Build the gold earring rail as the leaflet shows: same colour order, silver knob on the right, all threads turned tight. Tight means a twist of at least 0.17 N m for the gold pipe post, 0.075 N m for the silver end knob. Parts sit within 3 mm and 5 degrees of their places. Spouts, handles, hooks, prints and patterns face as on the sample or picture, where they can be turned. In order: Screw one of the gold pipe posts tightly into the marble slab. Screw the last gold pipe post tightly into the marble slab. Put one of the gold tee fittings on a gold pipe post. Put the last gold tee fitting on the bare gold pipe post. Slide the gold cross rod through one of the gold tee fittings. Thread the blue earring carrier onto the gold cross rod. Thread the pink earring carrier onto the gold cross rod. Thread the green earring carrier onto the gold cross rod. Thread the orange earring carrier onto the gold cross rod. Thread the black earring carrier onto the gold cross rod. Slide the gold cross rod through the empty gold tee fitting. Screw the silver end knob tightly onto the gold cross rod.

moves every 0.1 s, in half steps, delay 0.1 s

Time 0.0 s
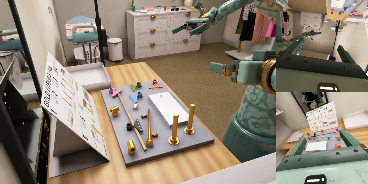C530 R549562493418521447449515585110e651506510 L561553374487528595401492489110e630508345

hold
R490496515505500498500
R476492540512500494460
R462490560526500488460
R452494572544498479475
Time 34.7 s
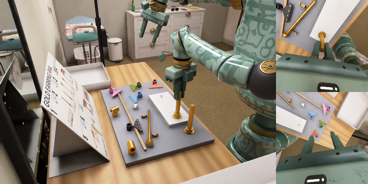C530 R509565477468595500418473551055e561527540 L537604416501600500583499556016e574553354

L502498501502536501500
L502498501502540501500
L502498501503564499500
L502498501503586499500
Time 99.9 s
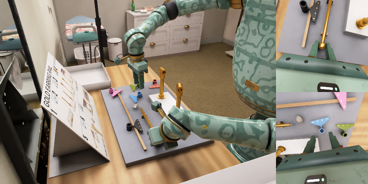C530 R499614460506600503455500589044e539540513 L516628384483582555595500530024e596576337

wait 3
L500478500
L501456498
L505442494500502500500
L510438485500506500500
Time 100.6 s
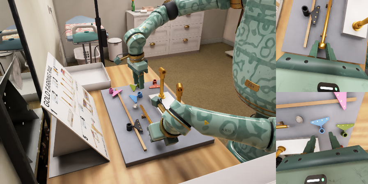C530 R499614460506600503455500589044e539540513 L516622384482581555595500531024e596575335

L521434461498516499500
L534434434498526499500
L542436418500530500500
L546438413501532498500
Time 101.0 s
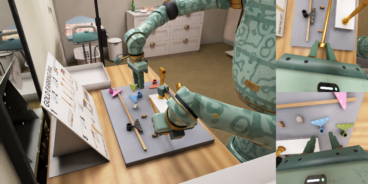C530 R499614460506600503455500589044e539540513 L521608374489582556598501518024e596570326

L547442416501532498500
L545446424503530499500
L539458457503522499500
L528470487501512498500
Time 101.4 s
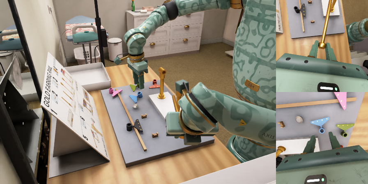C530 R499614460506600503455500589044e539540513 L530597358501582557600501497024e600563313

L514486502
hold
hold
hold
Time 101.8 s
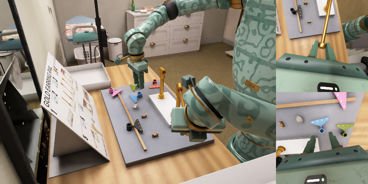C530 R499614460506600503455500589044e539540513 L533594358504582557600500493024e601561311

L502498501
L503498504
L502498505
L502500505
L501498507502500501500
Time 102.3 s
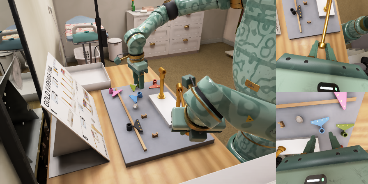C530 R499614460506600503455500589044e539540513 L533594358504582557600500493024e601561311

L501498507
L501498507
L501500507
hold
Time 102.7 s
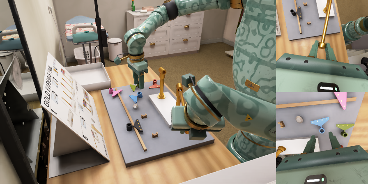C530 R499614460506600503455500589044e539540513 L533594360504581558600500493024e601561311

L502498505
L501498507
L501498507
L502498505
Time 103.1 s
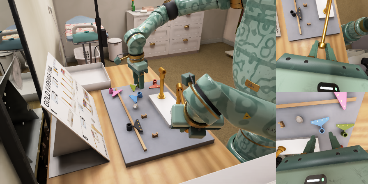C530 R499614460506600503455500589044e539540513 L533594361504581558600500493024e601561312

L502498505
L501500507
L501500507
L501498507
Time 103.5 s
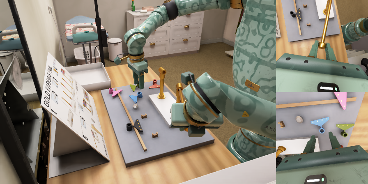C530 R499614460506600503455500589044e539540513 L533594362504582558600500493024e600562312

L503498508
L503498508
L501500507
L501498507
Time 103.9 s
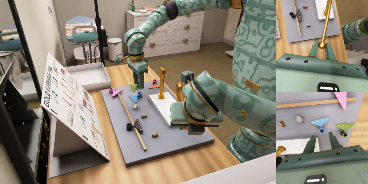C530 R499614460506600503455500589044e539540513 L533594364504582558600500494024e600562312

L501498507
L502498505
L502500505
L501500507
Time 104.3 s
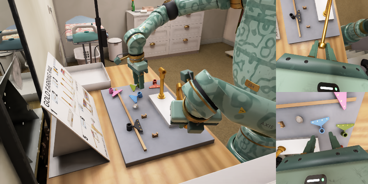C530 R499614460506600503455500589044e539540513 L534594365504582558600500493024e600562313

hold
hold
hold
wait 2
L503498512
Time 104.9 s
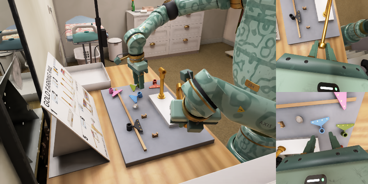C530 R499614460506600503455500589044e539540513 L534594366504582558600500493024e600562313

L504498529
L505498545
L505498554
L505498563
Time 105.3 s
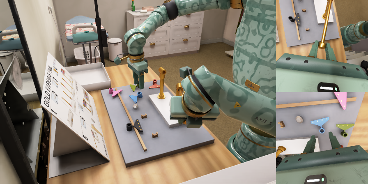C530 R499614459506600503455500589044e539540513 L534594370504582558600500493024e599563315

L505498567
L506498570500502500500e483514536
L507500568
L506500565
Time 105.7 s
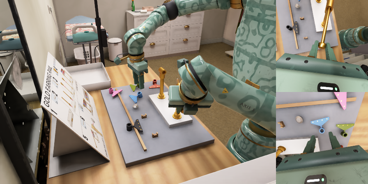C530 R499614460506600503455500589044e539540513 L535594385504582557600500493024e595565321

L505498558
L504498546
L503498535
L502498519
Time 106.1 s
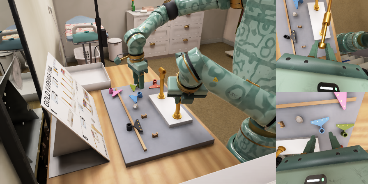C530 R499614460506600503455500589044e539540513 L536594396505582557600500493024e592567327

hold
hold
hold
hold
R502516501
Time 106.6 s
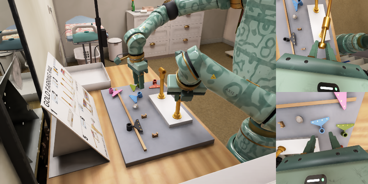C530 R499614460506600503455500589044e539540513 L536594399504582557600500493024e592567328

R504532502
R504544502
R504546502
R504540500
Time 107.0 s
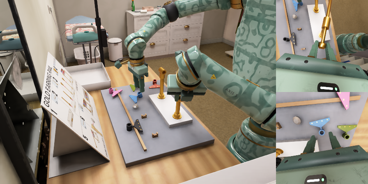C530 R500619460506600503455500589044e539543512 L536594399504582557600500493024e592567328

R504528502
R502516501
hold
hold
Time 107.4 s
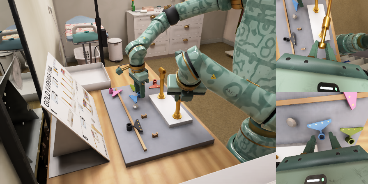C530 R500626460506600503455500589044e540546511 L536594399504582557600500493024e592567328

R502498501500500500471
hold
hold
hold
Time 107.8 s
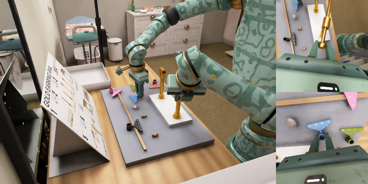C530 R500627460506600503455500589021e540546511 L536594399504582557600500493024e592567328

hold
R500498500500500500493
R500498500500500500504
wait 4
R502478501
R501456507497504501500
R501442530488520501500
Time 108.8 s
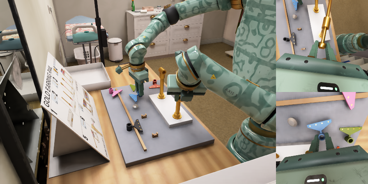C530 R500625460506600503455500589021e540545512 L536594399504582557600500493024e592567328

R505440554476542499500
R512444568462564495500
R520448570452578490500
R529448563444584482500
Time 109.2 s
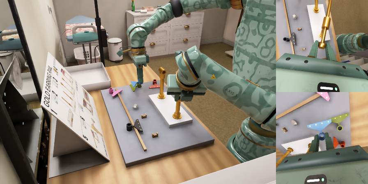C530 R502612471505598480488520597021e548539526 L536594399504582558600500493024e592567328

R542444556443584475500
R559446539441580465500
R574448522441576456500
R582456495440570449500
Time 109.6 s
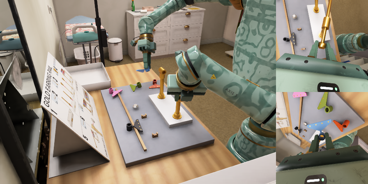C530 R512601481500581441549551571021e567528544 L536594399504582558600500493024e592567328

R586464473439564442500
R582474451437556436500
R575480436437550432500
R566486423440540431500
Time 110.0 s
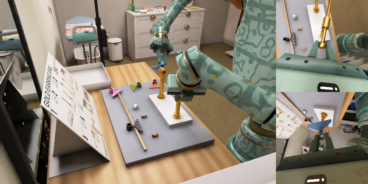C530 R529594475496549413591539518021e577517548 L536594399504582557600500493024e592567328

R556492421446528436500
R539496428463516458500
R524498445481508480500
R512498470493502492500
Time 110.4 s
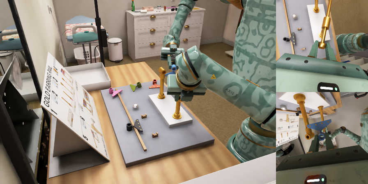C530 R539592460493521402600503493021e574524547 L536594399504582557600500493024e592567328

R505500489
hold
hold
R501498489
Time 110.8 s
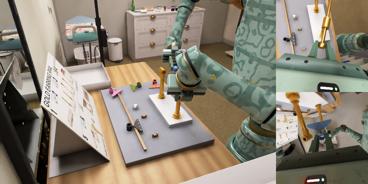C530 R540592457493519402600500493021e573526547 L536594399504582557600500493024e592567328

R500498478498502499500
R498498468
R497498465
R496498462
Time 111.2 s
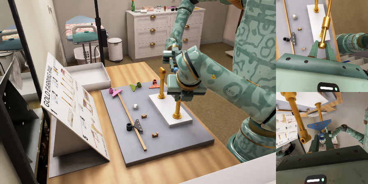C530 R540592452492519402600500492021e572528546 L536594399504582557600500493024e592567328

R496498462
R498500463
R500500469
R501500480
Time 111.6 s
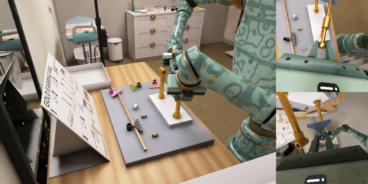C530 R539592444492519402600500492021e570532544 L536594399504582557600500493024e592567328

hold
hold
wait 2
R500500500500500500511
hold
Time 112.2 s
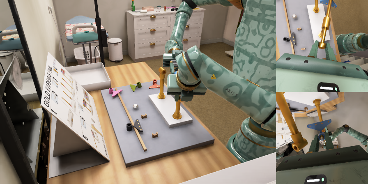C530 R539592443492519402600500492021e569533544 L536594399504582557600500493024e592567328

hold
hold
R501498503
R503494521
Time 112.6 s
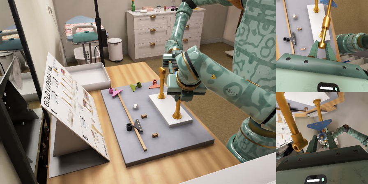C530 R539592443492519402600500492032e569534544 L536594399504582557600500493024e592567328

R506490543
R504484555
R501474554
R484448543499500502500
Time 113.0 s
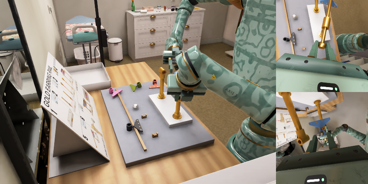C530 R539591449492519402600500492032e572528546 L536594399504582557600500493024e592567328

R464424534503498508500
R434426526516494528500
R412444522531492546512e513478506
R399478520549488555500
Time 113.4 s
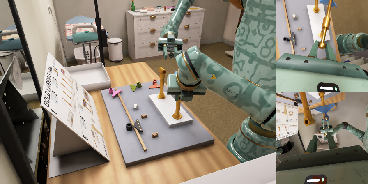C530 R532577458492523403599509494032e576517548 L536594399504582557600500493024e592567328

R397508519559484557500
R401530517562480555500
R407540517562476550500
R409548518566474547500
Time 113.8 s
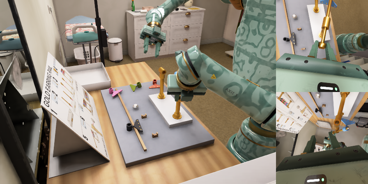C530 R511577462488554417587546517044e572521547 L536594399504582557600500493024e592567328

R405562521572464544500
R400574523580456541500
R400582523585446535500
R405584523586442528500
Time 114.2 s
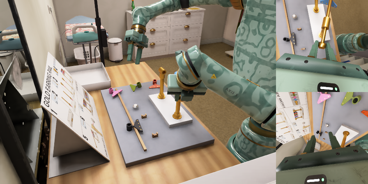C530 R493587465483580442564553555044e558533537 L536594399504582557600500493024e592567328

R414584523581444517500
R426582520571450510500
R447570514549466504500
R470554508526482501500
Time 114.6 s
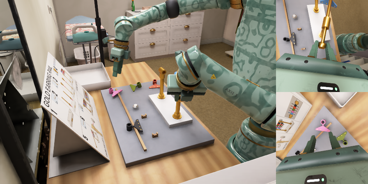C530 R471606470480598492523512597044e540540516 L536594399504582557600500493024e592567328

R491532505
hold
hold
R503502499
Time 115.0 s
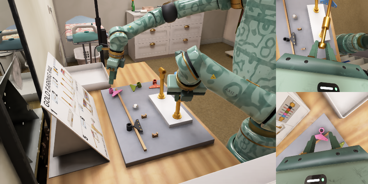C530 R467613472480598502515501599044e537542509 L536594399504582557600500493024e592567328

R500504500
R496516498501498498500
R495530497
R495542497501498498500
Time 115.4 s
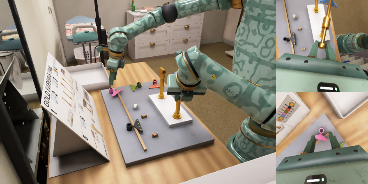C530 R466615471480598502515501599044e537543508 L536594399504582557600500493024e592567328

R493544501
R493540501
R495530502
R499516502
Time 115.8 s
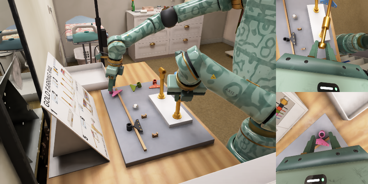C530 R465624471481598502514501599044e536547503 L536594399504582557600500493024e592567328

R500504500
hold
R501498498502500501472
hold
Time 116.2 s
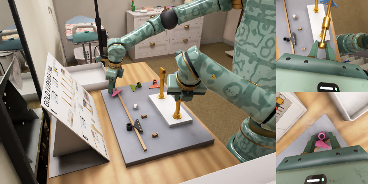C530 R464626471481598502514501599044e536548501 L536594399504582557600500493024e592567328

hold
hold
hold
R502498501500500500493
R502498501500500500504
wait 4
R501474503
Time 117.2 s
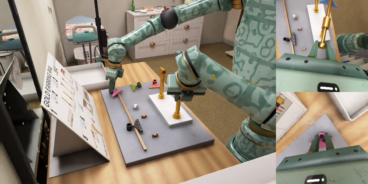C530 R464626471480598503514500599020e536548501 L536594399504582557600500493024e592567328

R504450511496496500500
R516438536487482500500
R532438562475462501500
R556442569460438509500
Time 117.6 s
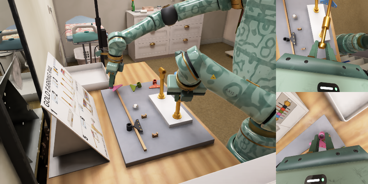C530 R466618474480598498508504600020e538544509 L536594399504582558600500493024e592567328

R575446561449420518500
R588450543447418528500
R592456525449424533500
R595460510449432537500
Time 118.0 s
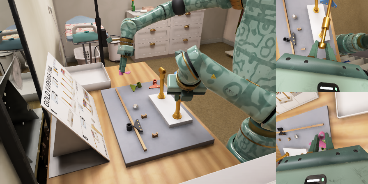C530 R480607487481589458458531585020e556537534 L536594400504582557600500493024e592567328

R596464495450438545500
R597468487450442549500
R598472476450448553500
R596476466447456559500
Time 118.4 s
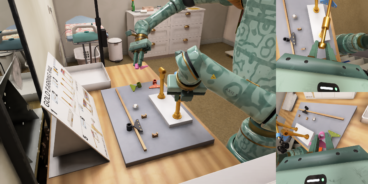C530 R500600487485562423416534543020e569529544 L536594399504582557600500493024e592567328

R586480464452464554500
R557486474466478539500
R530492483480490524500
R519496489487494514500
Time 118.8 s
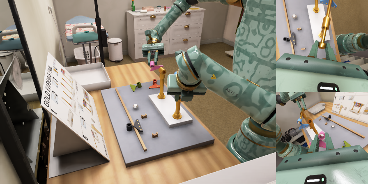C530 R516595481491530405401509513020e572528546 L536594399504582557600500493024e592567328

R517498488489496513500
R517498488489496513500
R519498489489496513500
R519496489489494513500
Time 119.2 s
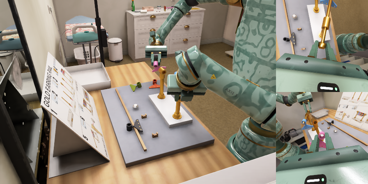C530 R520595478491521403400500509020e572530546 L536594399504582557600500493024e592567328

R517496488489494513500
R517496488489494513500
R520496487489496513500
R519496485489494513500e507520499
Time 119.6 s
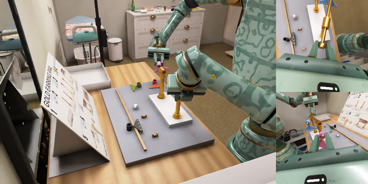C530 R524594476494512401401491505020e572533545 L536594399504582557600500493024e592567328

R519496480488492512500e522538500
R521498484487494514500e539554501
R535496473477498524500e571588496
R550494455467498537500e603634474
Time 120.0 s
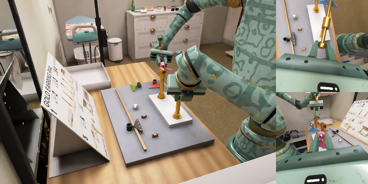C530 R528594472498503400402482502020e576540545 L536594399504582557600500493024e592567328

R555492446464498543500e616656443
R542496445476500531500e591624435
R529500450489500514500e554576448
R513500469495500506500e522534473
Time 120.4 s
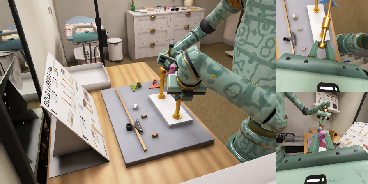C530 R538593462500481402409459507020e597567536 L536594399504582557600500493024e592567328

Re504510491
hold
hold
R502498487504498497500e502504496
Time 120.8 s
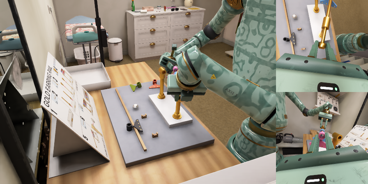C530 R539593458501479402410457508020e600572533 L536594399504582557600500493024e592567328

R501496476e506510492
R500496469503500499500e509520482
R497500465503500499500e505522480
R499498462e498518481
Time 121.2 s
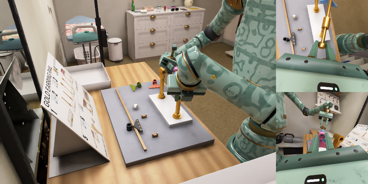C530 R539593454501481402410458507020e601574531 L536594399504582557600500493024e592567328

R499500462e496514485
R499500466
R497500470
R499500479
